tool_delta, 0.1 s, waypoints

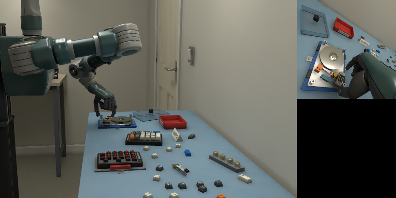R -182 339 1348, 0 100 0, 98 0 -20, 32, tips 15 14 124, 15 79 125, 6 43 74, -10 40 66, -21 39 60. Base. Camera 1246, 0 20 98, 100 -1 0

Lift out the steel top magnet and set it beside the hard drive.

R500500512500500500501t500499500i500500500m500501500r500500500l500500500 B500499500
